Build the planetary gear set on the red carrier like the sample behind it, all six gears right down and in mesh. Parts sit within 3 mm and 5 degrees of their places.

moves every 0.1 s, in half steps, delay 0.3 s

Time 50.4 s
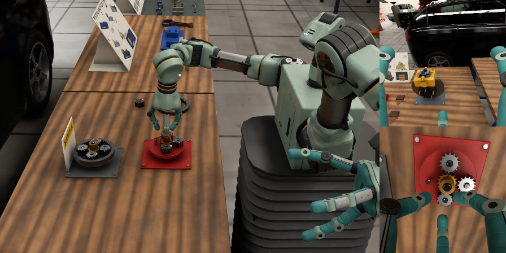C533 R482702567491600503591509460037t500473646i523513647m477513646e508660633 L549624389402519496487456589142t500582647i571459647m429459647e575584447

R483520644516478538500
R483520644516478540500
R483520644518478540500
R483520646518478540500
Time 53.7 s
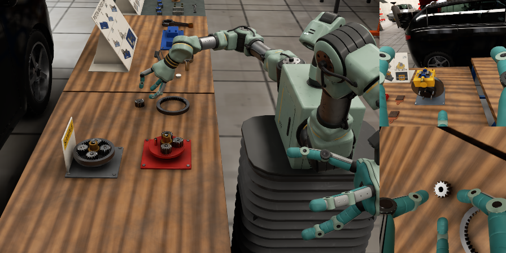C533 R461715652449586508586551503049t500468647i528516647m472516646e553670676 L549623389402519496487456589142t500582647i571459647m429459647e575584447

R468518503493502451500
R470526502493502451500
R476534502493502454500
R484540500495500468500
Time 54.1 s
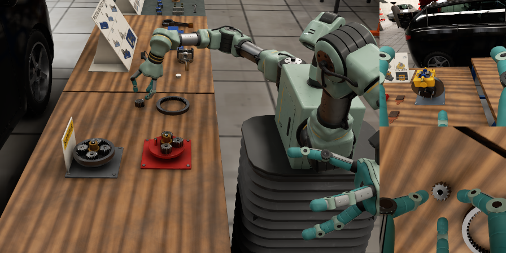C533 R456718652475597504597525501049t500468646i528516647m472516646e537667667 L549623389402519496487456589142t500582647i571459647m429459647e575584447

R492542501
R500532500
R502518502502500498500
hold
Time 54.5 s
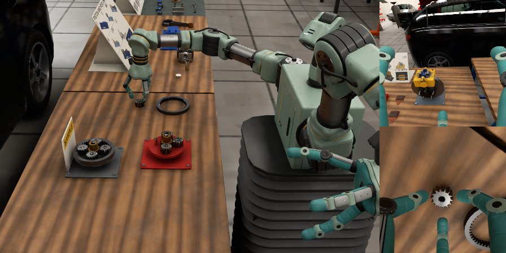C533 R453724652498600500600502500049t500468647i528516647m472516646e524666656 L549623389402519496487456589142t500582647i571459647m429459647e575584447

R502500500
hold
hold
R502498500t500505500i495497500m504498500
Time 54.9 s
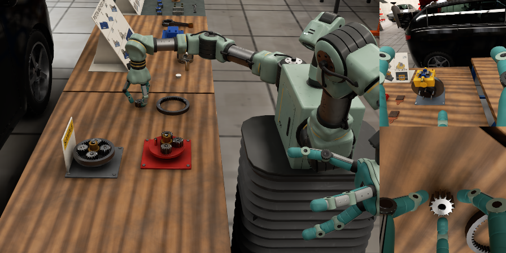C533 R453727652500600500600500500049t500468646i528516647m472516646e524668655 L549623389402519496487456589142t500582647i571459647m429459647e575584447

R500498500
Rt500505500i495497500m504498500
Rt500505500i495498499m504498500
Ri497498500m504498500
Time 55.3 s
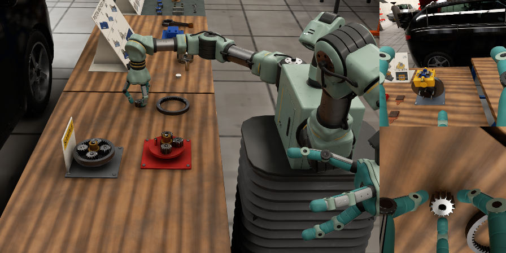C533 R453727652500600500600500500045t500470647i526515647m473515646e524668655 L549623389402519496487456589142t500582647i571459647m429459647e575584447

Rt500501500i499499500m501500500
Rt500506497i490494496m508495497
R504494499t500513494i482490491m516491492
R504472499t500514494i481489490m518490491
R504444497i483491491m517491492
